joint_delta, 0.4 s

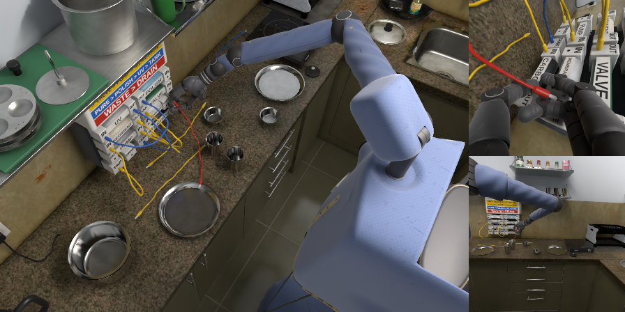R joints 77 55 -99 89 -15 17 78, 941 -235 190, 46 73 -51, 38 36 86, 0, tips 0 -26 173, 15 -2 171, -15 -26 118. Torso joints 857. Base. Camera 107 567 1502, 30 -47 -83, -84 -54 0

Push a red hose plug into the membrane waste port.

R502500500500497501501500t500517496i500498499m500501502 B500500500
